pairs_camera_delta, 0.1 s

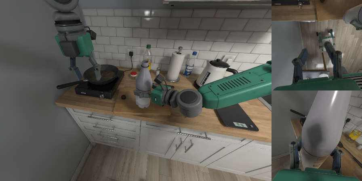R 29 -10 471, -68 -24 69, 71 -46 54, 70. L -169 -50 348, 0 76 65, 100 0 0, 56. Base. Head 0 40. Camera 675, 0 -76 -65

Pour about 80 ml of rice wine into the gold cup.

R: position x=+0 y=+0 z=-1 rotation rx=+0.0 ry=+0.0 rz=+0.1 grip=-5 | L: position x=+0 y=+0 z=-1 rotation rx=+0.1 ry=-0.1 rz=+0.1 | base forward=-28 left=-19 turn_left=+5.3 | head pan=+0.1 tilt=+0.0
